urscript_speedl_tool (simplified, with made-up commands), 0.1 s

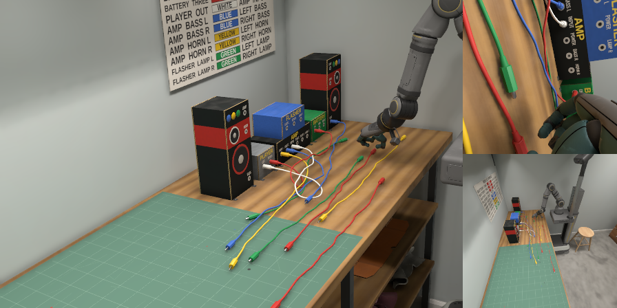R 405 642 1667, 23 86 46, -87 -4 50, 10, tips 15 24 90, 14 56 92, 6 36 62. Base. Camera 664, -3 35 93, 100 7 0

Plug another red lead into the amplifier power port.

speedl(in_tool([0.017, 0.000, 0.036, 0.00, 0.00, 0.00]), a=5)
rq_move(223)
set_thumb([0.000, 0.000, 0.000])
set_index([0.000, 0.000, 0.000])
set_middle([0.000, 0.000, 0.000])
set_base([0.000, 0.000, 0.00])
